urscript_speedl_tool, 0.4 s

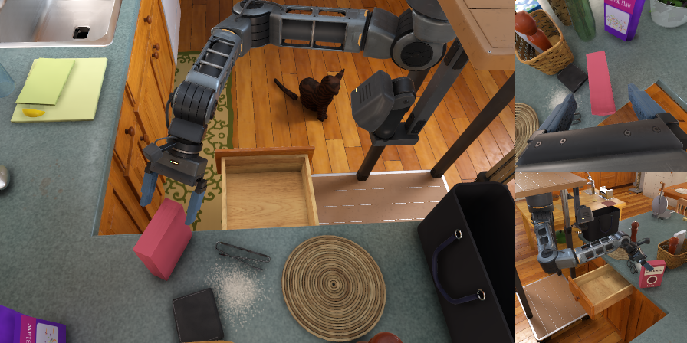R -164 670 318, -27 72 -64, -92 0 39, 94. Camera 1765, 3 85 52, 100 -3 0

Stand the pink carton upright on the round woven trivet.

speedl(in_tool([0.000, 0.002, 0.113, 0.00, 0.01, 0.00]), a=5)
rq_move(0)
